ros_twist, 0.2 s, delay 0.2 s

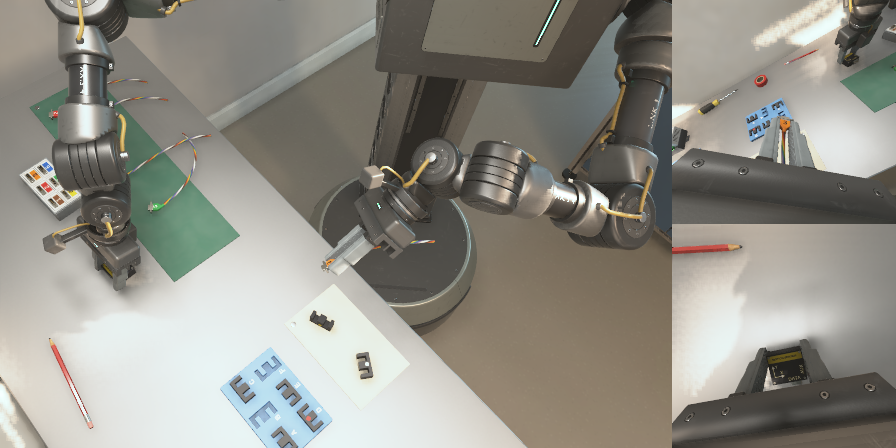R 462 -618 867, 20 -17 -97, -66 -75 0, 44. L 495 -226 1055, 49 -66 -57, -85 -22 -48, 13. Camera 880 -272 1855, -49 5 -87, -5 100 8

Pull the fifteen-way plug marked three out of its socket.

right_twist: {linear: {x: -0.001, y: 0.001, z: 0.000}, angular: {x: 0.00, y: 0.00, z: -0.02}}
right_gripper: {position: 0.066}
left_twist: {linear: {x: 0.000, y: 0.000, z: 0.000}, angular: {x: 0.00, y: 0.00, z: 0.00}}
left_gripper: {position: 0.000}
